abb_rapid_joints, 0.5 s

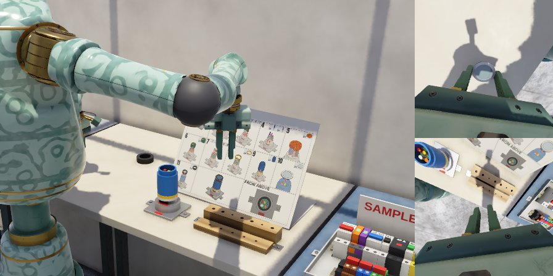R joints 75 60 -81 110 -133 106 -49, 416 -299 237, 0 0 -100, 90 -43 0, 17. L joints 56 64 -109 131 63 -79 -138, 215 263 62, 0 1 -100, -88 -47 -1, 49. Torso joints 478. Base. Camera -263 -1272 748, 50 78 -37, 84 -53 2
T_ROB_R: MoveAbsJ [75.4,60.2,-80.9,109.7,-133.0,106.1,-48.9], vmax, fine, tool0;
T_ROB_R: g_MoveTo 16.8;
T_ROB_L: MoveAbsJ [55.6,63.9,-108.6,131.4,62.5,-79.5,-138.1], vmax, fine, tool0;
T_ROB_L: g_MoveTo 48.9;
Set_torso [478.4];
Set_base [0.0,0.0,0.0];

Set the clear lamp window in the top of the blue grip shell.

T_ROB_R: MoveAbsJ [75.3,60.2,-80.9,109.7,-133.0,106.0,-48.9], vmax, fine, tool0;
T_ROB_L: MoveAbsJ [64.3,42.5,-105.5,129.0,80.0,-94.5,-120.3], vmax, fine, tool0;
T_ROB_L: g_MoveTo 41.0;
Set_base [0.0,-0.1,0.0];
